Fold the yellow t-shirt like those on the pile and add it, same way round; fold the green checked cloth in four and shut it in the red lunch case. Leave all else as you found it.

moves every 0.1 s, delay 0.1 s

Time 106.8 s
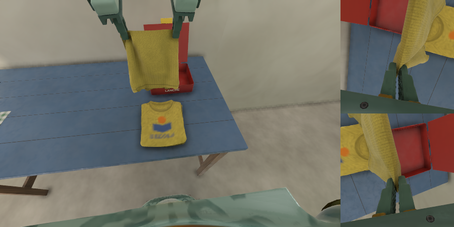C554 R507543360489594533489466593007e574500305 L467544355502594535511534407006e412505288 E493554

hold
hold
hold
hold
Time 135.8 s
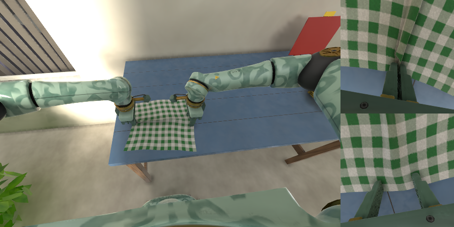C554 R526627332500600501489499599050e589543310 L458628327500600500511500401003e402548289 E493554

R500504500
hold
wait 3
R500504500500500500490
R500503500
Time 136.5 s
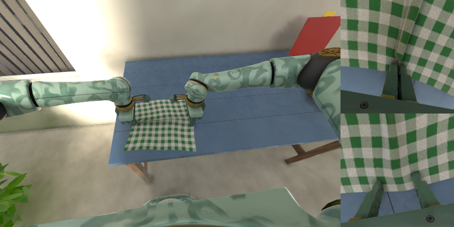C554 R526627332500600501489499599048e589543310 L458628327500600501511501401003e402548289 E493554

R500503499500500500497
hold
R500503500500500500490
R500504500500500500490
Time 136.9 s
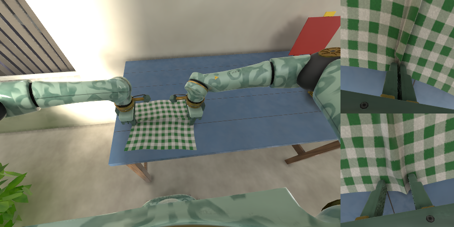C554 R526627332500600501489499599038e589543310 L458628327500600500511500401003e402548289 E493554

hold
R501503500
R501503500500500500490
R500503500500500500490
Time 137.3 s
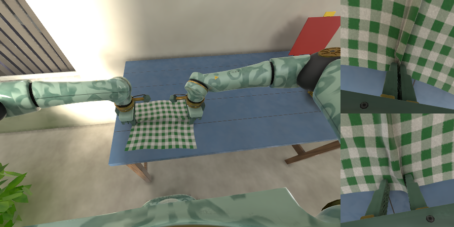C554 R526627332500600501489499599020e589543310 L458628327500600501511500401003e402548289 E493554

R500504499
hold
R500503499500500500491
hold
R501504500
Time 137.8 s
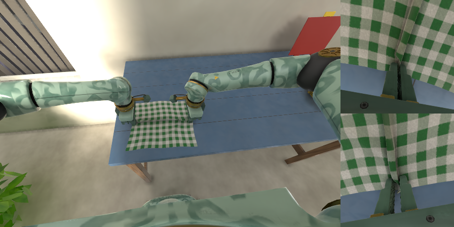C554 R526627332500600501489499599011e589543310 L458628327500600500511500401003e402548289 E493554

hold
R501503500500500500495
R500503500500500500495
R500504499
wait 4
R501503499
hold
hold
R500504499
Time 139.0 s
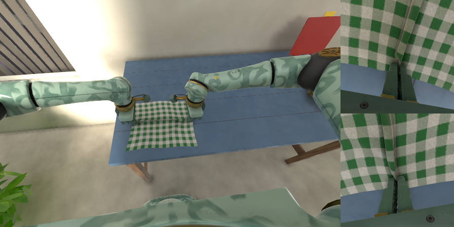C554 R526627332500600502489498599004e589543310 L458628327500600500511500401003e402548289 E493554

hold
hold
hold
hold
hold
R501503499
hold
R500504499
hold
hold
hold
hold
hold
hold
R501503499
hold
R500504499
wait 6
R501503499
hold
R500504499
hold
hold
hold
hold
R501503499
hold
R500504499
hold
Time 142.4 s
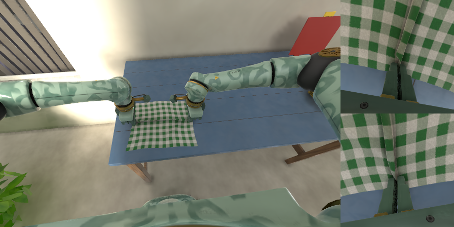C554 R526627332500600502489498599004e589543310 L458628327500600500511500401003e402548289 E493554

hold
hold
hold
R501503499
hold
hold
R500504499
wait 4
R501499500 L500498500
R501494500 L500493500
R500487501501500501500 L500486500502500500500
R500481502 L499480499
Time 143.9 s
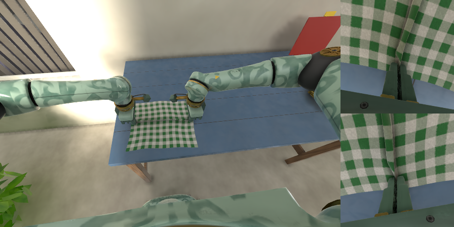C554 R527626332500600501489499599003e589542310 L459627326500600500511500401003e402547289 E493554

R500477504502500500495 L499476500502500501500
R500475506502501500500 L500476501502500501500
R500475507503501500500 L500475502503500501500
R500475507504500500500 L499474503504500501500
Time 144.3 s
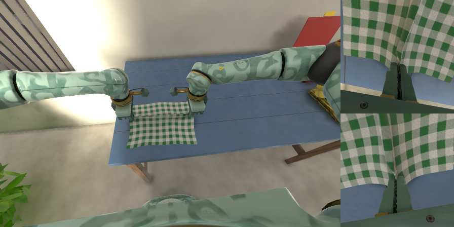C554 R527616334499600504490496599002e591536309 L458616327499600504511504401003e399540288 E493554

R499474508505500501500 L499474506505500501500
R499474510505500501500 L499474510506500501500
R499475512506500500500 L499475513506500500500
R499476514506500500500 L499476514506500500500
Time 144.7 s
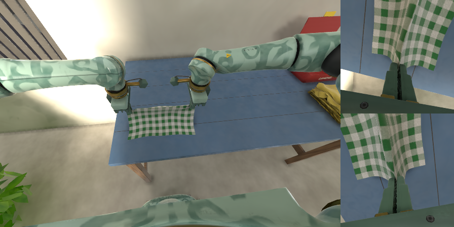C554 R526605338498599512490488599002e593530308 L458605331498599512511512401003e398534287 E493554

R498478515506500500500 L498479515506500501500
R498481516506500501500 L498481517506500501500
R498484518506500501500 L498483519505500501500
R498486520506500500500 L498484520505500501500
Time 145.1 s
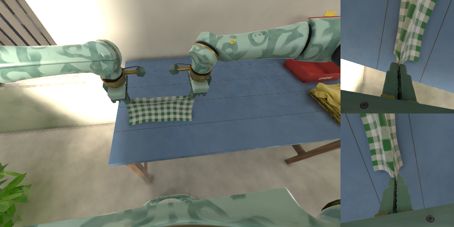C554 R525596345497598520490480597002e592525308 L457596338498598521511521403003e399530288 E493554

R498487521505500500500 L498487521505500501500
R497489521505500501500 L498490520505500500500
R498493517504500501500 L498493517504500500500
R499495512503500500500 L499495513503500500500
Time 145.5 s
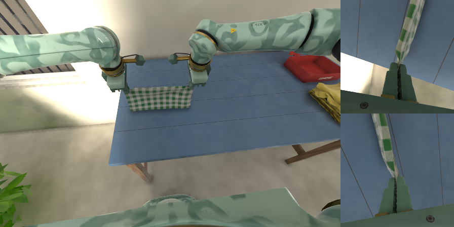C554 R524591354497596527490473596002e590524309 L456591346497596527510527404003e401529289 E493554

R499497506
L499499501
R500500500
hold
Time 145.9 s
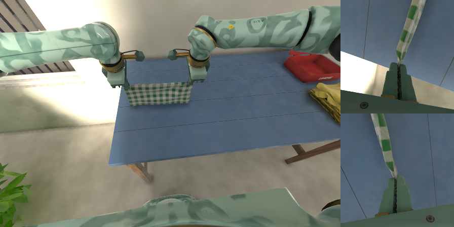C554 R524590356497596529490471595002e589524309 L456591349497596529510529405003e401529289 E493554

hold
hold
hold
hold
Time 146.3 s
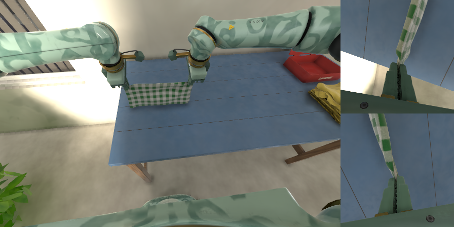C554 R524590356497596529490471595002e589524309 L456591349497596529510529405003e401529289 E493554

hold
hold
hold
hold
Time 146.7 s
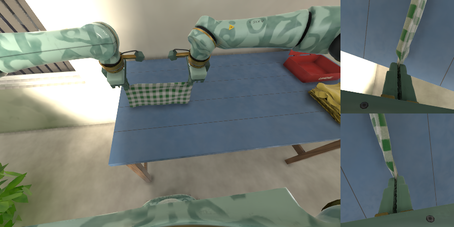C554 R524590356497596529490471595002e589524309 L456591349497596529510529405003e401529289 E493554

hold
hold
hold
hold
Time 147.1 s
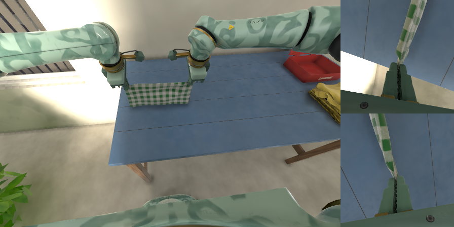C554 R524590356497596529490471595002e589524309 L456591349497596529510529405003e401529289 E493554

hold
hold
hold
R500502497501500501500 L501502497501500500500
R500504494 L501505495
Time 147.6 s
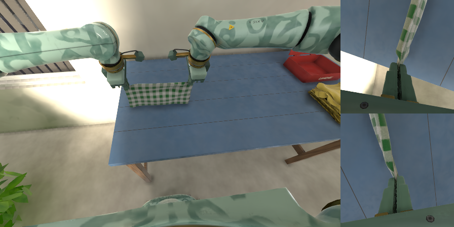C554 R524591356497596529490471595002e590524309 L456591349497596529510529405003e401530289 E493554

R501507491502500500500 L501508492502500501500
R501510488502499500500 L502510489503500501500
R502512486502500500500 L502513486
R502513485502500500500 L502514485502500500500
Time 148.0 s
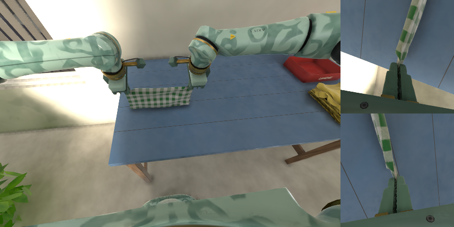C554 R524594352496595531490469594002e591525308 L457595345496595532510532406003e400531288 E493554

R502514484 L501515485
R502515484501500501500 L502514484501500500500
R502514484502500501500 L502514484502500500500
R502514484502500500500 L502514484
